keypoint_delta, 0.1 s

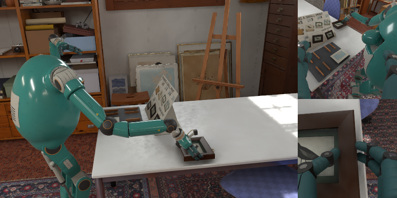R 227 797 1211, 62 78 6, 11 -1 -99, 25, tips 0 -21 145, 12 21 145, -12 22 146. L -551 374 1870, 68 34 -65, -67 -9 -74, 126, tips 0 75 145, 12 -74 147, -12 -74 147. Base. Camera 837, -1 37 93, 100 4 0

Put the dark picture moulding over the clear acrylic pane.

R499503500502500485498500514t500532484i500476490m500474489 L500500500 B500500500
